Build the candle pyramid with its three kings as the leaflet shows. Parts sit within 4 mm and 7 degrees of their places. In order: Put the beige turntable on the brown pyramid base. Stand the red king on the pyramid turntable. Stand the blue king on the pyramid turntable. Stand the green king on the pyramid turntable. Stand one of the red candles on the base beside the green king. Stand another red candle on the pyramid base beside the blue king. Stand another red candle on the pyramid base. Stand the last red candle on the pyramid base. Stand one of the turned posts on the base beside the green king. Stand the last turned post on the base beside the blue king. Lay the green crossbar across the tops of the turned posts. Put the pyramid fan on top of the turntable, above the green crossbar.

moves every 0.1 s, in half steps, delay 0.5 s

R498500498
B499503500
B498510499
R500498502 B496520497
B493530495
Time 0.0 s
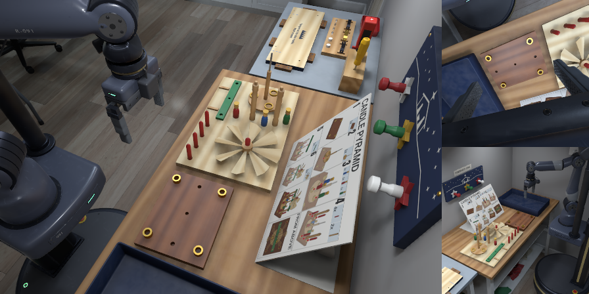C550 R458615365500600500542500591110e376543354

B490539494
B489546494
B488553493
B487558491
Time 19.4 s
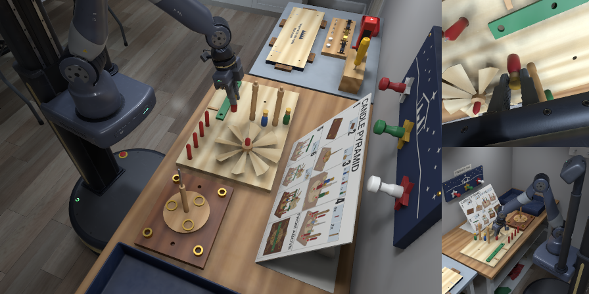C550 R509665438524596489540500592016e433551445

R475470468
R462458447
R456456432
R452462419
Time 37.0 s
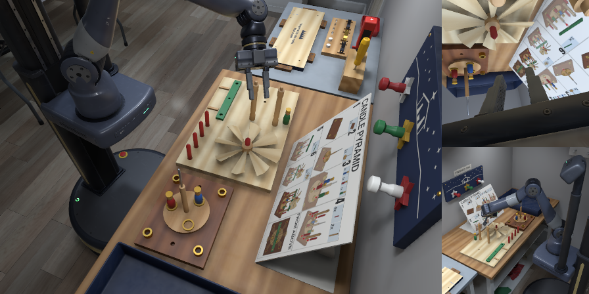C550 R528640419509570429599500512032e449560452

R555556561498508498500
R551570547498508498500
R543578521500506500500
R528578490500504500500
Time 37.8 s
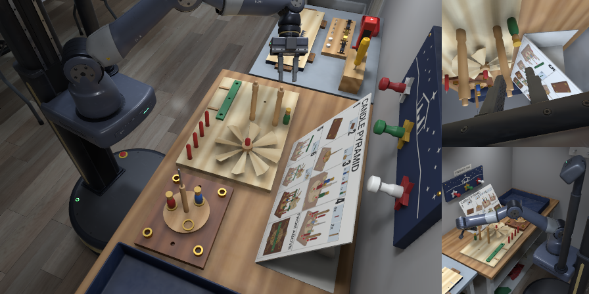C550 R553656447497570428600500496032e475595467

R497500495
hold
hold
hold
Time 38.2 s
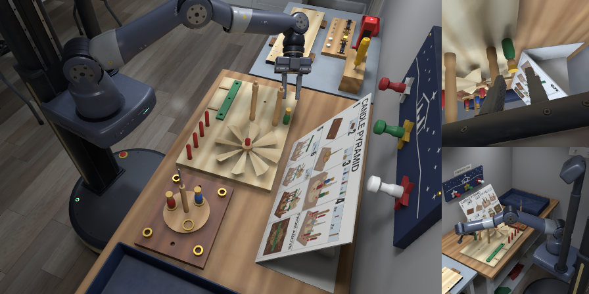C550 R555668441496569428600500494032e479602465

hold
R496496497
hold
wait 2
R492510489500502500495
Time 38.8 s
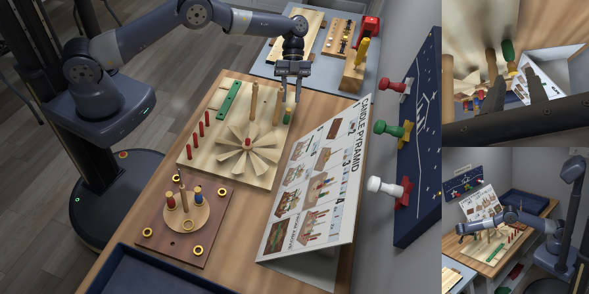C550 R555668440496570428600499494032e479602464

R487522478
R488526472
R492524474
R496520477
R497512483
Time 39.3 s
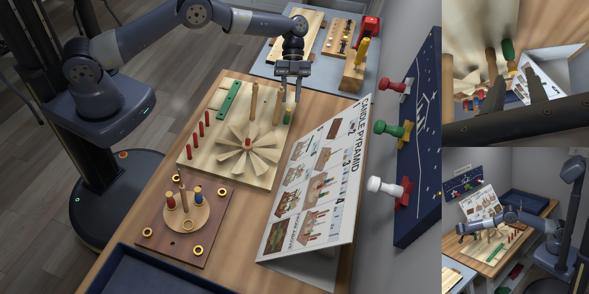C550 R555668440496570428600499494032e479601464

R497506491
hold
hold
R498496500500500500482
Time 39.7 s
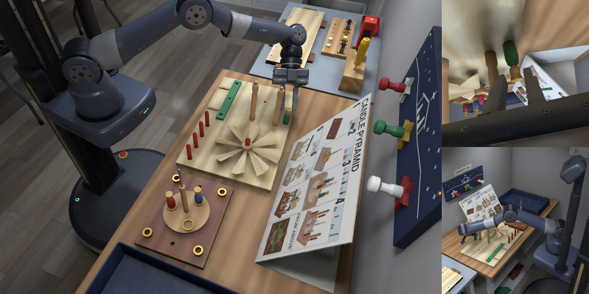C550 R553674434496569428600499493027e479601461

hold
hold
hold
R498496500
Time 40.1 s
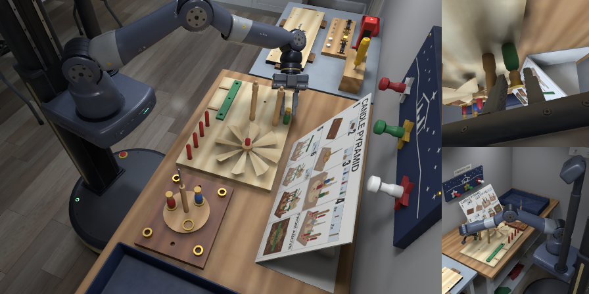C550 R553675433496569428600499493027e479602461

R498486500
R498472498
R501460492
R505454483
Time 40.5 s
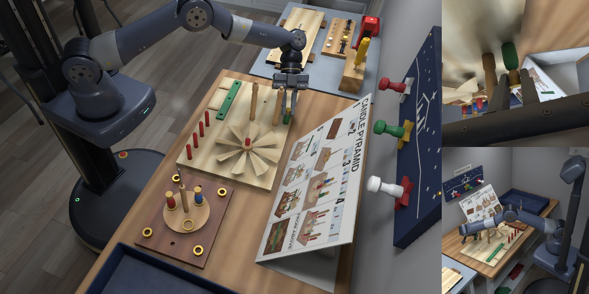C550 R553675433496569428600500493017e479602461

R506458477
R506464477500502500500
R502480486
hold
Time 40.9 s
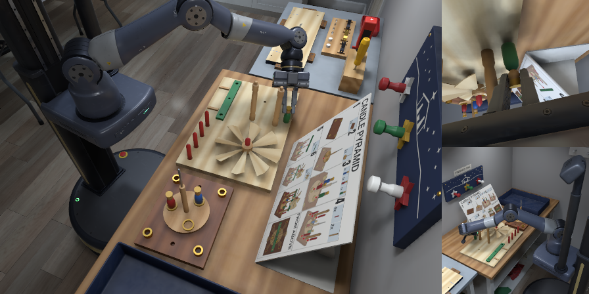C550 R554671432496569428600499493017e478599460

hold
hold
hold
hold
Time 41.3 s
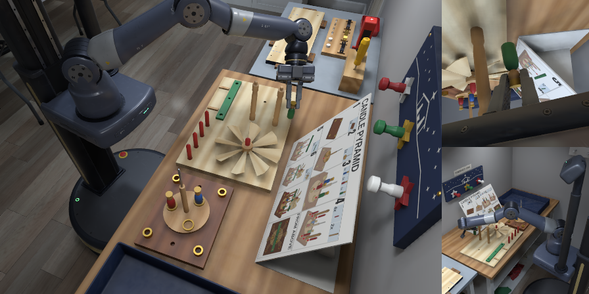C550 R555663428495570428600500492017e478598458

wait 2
R499484484500504500500
R499466465500508500500
R493454444500512500500
R483448426500516500500
R471448414500520500500
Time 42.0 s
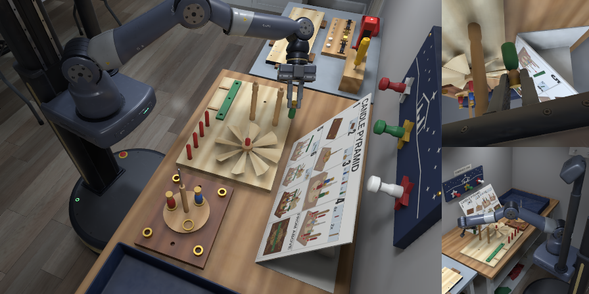C550 R555663428495570428600500493017e478598458

R462454409500522500500
R454462408498524500500
R450468409498524500500
R443474410500526500500
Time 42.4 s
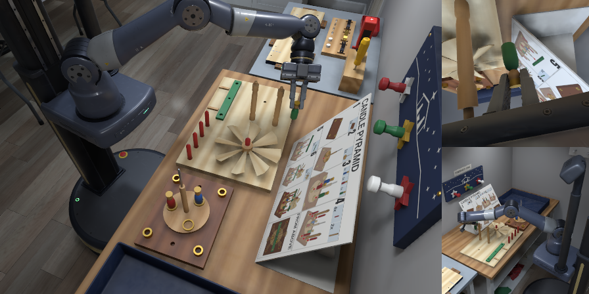C550 R554655417488570429599500484017e478596452

R439480411500528500500
R435488413500530500500
R429494414500532500500
R428500420500532500500
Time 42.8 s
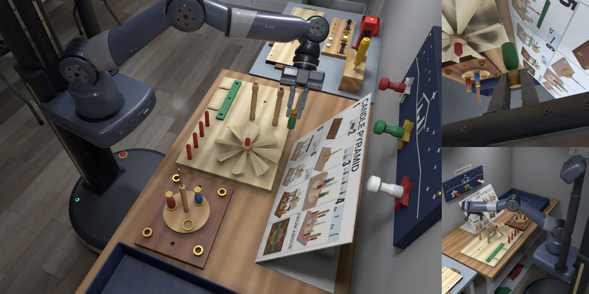C550 R545647397476569432594500467017e476591441

R423506423500532500500
R419514424500532500500
R416520430500530500500
R417524436500526500500
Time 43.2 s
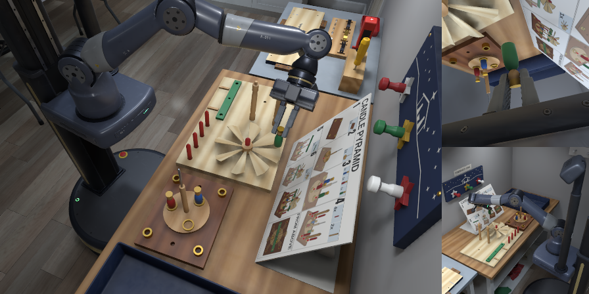C550 R529644376460570440583500444017e472587430

R416528442500524500500
R414532444500522500500
R411534445500522500500
R411536447500522500500
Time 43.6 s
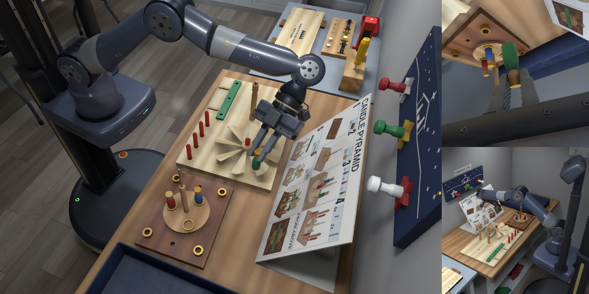C550 R514647361448570450569500428017e468585419

R415538450500520500500
R422538455500518500500
R435534465500516500500
R451528476500516500500
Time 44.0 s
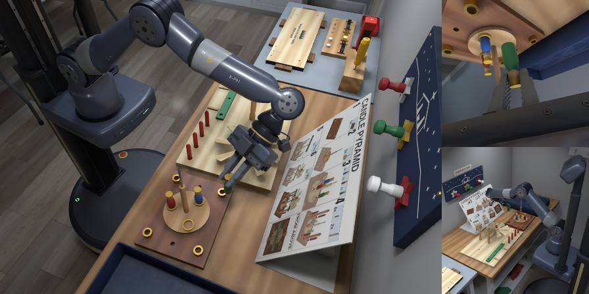C550 R496654349440570460556500417017e462583410

R468520485498514500500
R485510494
R494502499500502500500
hold
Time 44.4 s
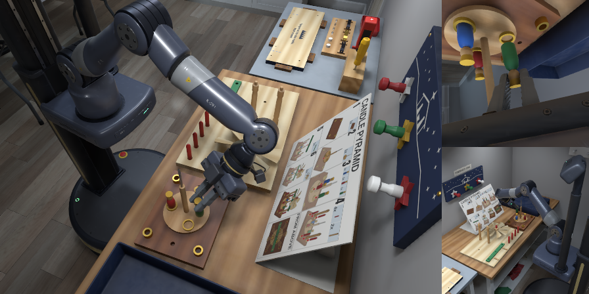C550 R479663339435569469544500410017e457583401

hold
R499500504
R497504506
R497508506502500498500
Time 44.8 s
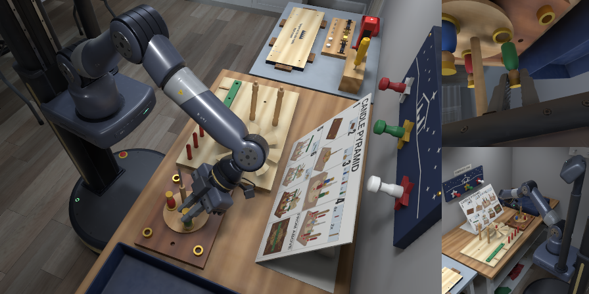C550 R475666337433569473538500407017e456585398

R497508504
R497508504
R497510504
R498510502
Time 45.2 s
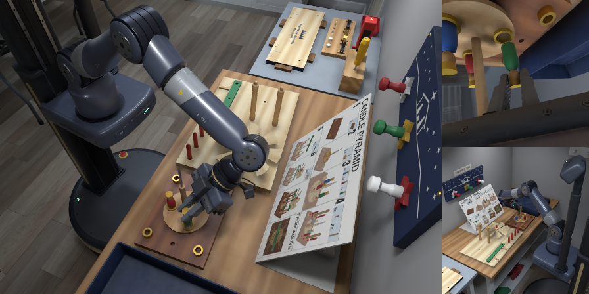C550 R475666337433569473538500407017e456585398

R498510500
R498510500
R498510502
R498506502
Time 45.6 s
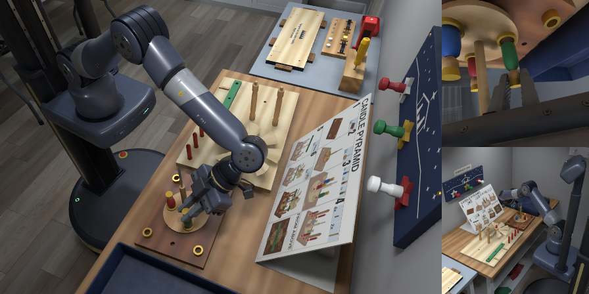C550 R475669338434570474538501407017e456585398

hold
hold
R500498500500500500512
hold
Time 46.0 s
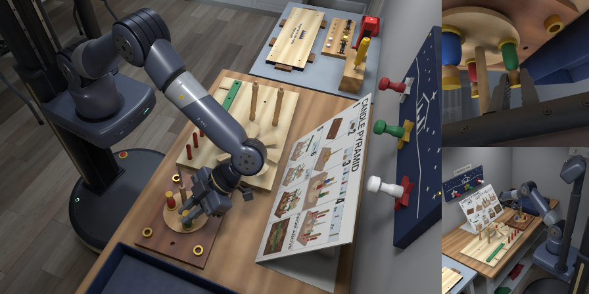C550 R475671338434570474538501407017e457586398

hold
R498500502
R500498502
R511484506
R526470512500498498500
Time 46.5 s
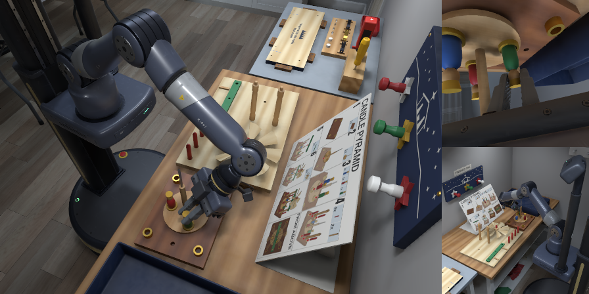C550 R475671338434570474538501407028e457587398

R538460526503490494500
R544454543505482493500
R537462561506476489500
R526474569506472485500
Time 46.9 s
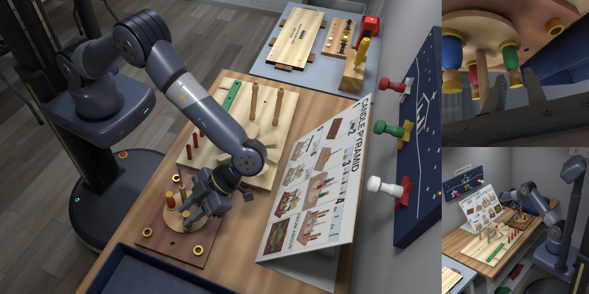C550 R476670338434570474538501407029e457586398

R512486565508470485500
R503490559510468487500
R498492550512470488500
R495492542512470488500
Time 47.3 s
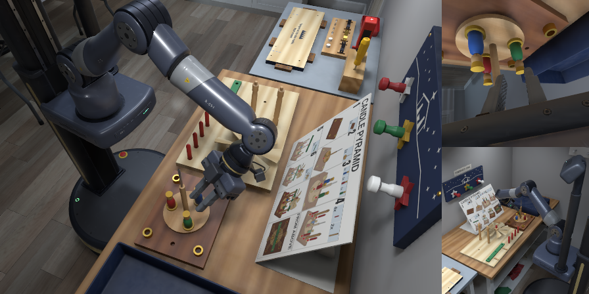C550 R485662347441574468549501413029e457579406

R494492536512470488500
R493492533512470488500
R488494535512470490500
R486494540514470490500
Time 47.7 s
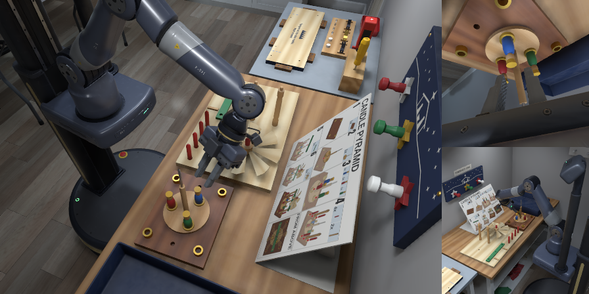C550 R487660360457582462568501426029e449566416

R481498554515470492500
R475502565513470492500
R471508578513472492500
R465514590515472494500
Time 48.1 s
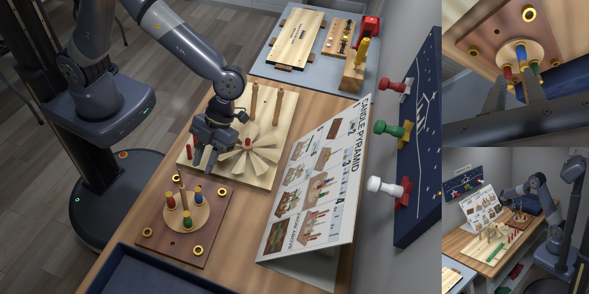C550 R485658368474588461583500444029e440558422

R468518586515474496500
R472518576512478498500
R479518557511482498500
R486516536508486499500
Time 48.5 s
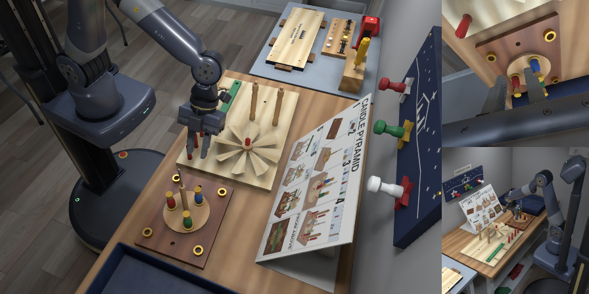C550 R481659382488593466593499464029e429551429

R491510519504492499500
hold
hold
hold
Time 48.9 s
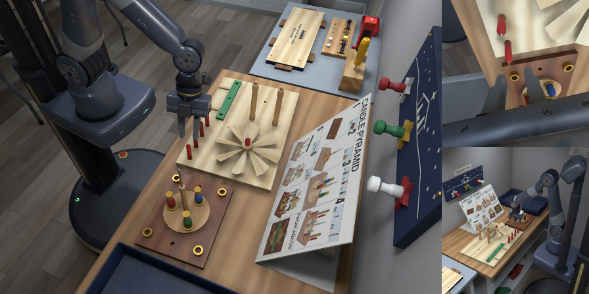C550 R475663398495596473598500481029e422548435

hold
hold
R502500498
hold
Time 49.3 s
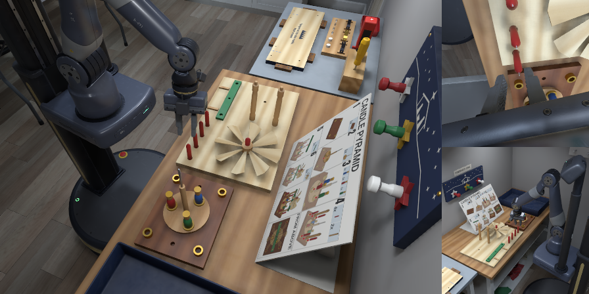C550 R474665401497597474599499485029e421547436

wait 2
R499522492500500502500
R499544482
R499556480
R497554483
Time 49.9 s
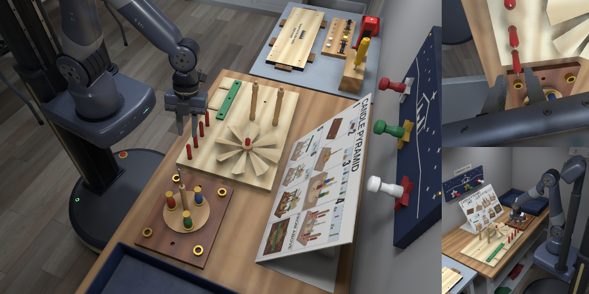C550 R475665400497597474599500485029e422547436

R496546487
R497532491
R497514495
R496504499502500500500
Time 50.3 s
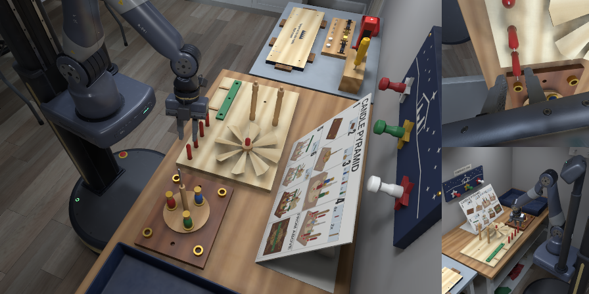C550 R475671398495596474599501485029e429550432

hold
R500498500500500500478
hold
hold
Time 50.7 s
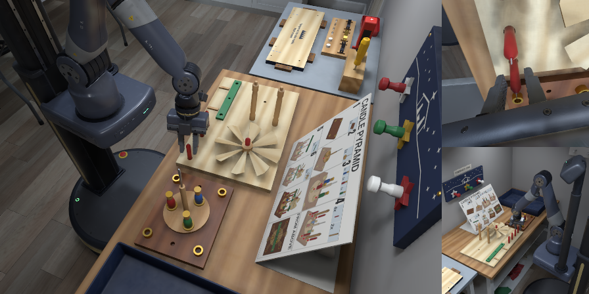C550 R474680396495596474599501485029e434553429

hold
hold
hold
R498496500
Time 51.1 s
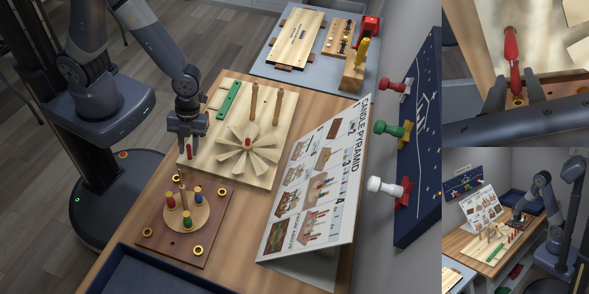C550 R474680396495597475599501485024e434553429

R498482500
R501466496
R506452485
R515446472
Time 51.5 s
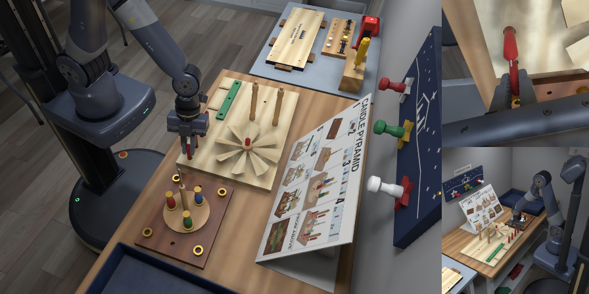C550 R474680396495597475599501485013e434553429

R518452464
R518466464
R510482477
hold
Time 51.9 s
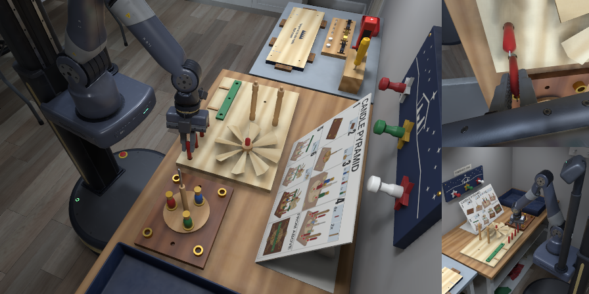C550 R475674394495597475599501485013e430551430

hold
hold
hold
R506490485
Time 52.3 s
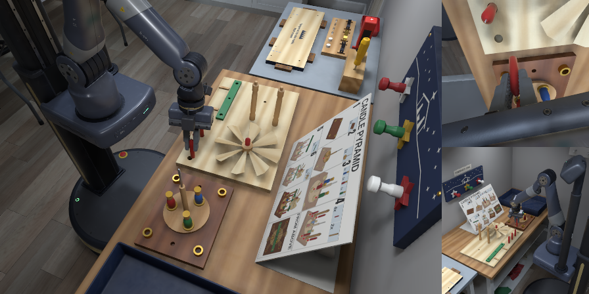C550 R478666388495597475599501485013e427550429

R518478466
R526472449
R534470437
R540472425
R543476418
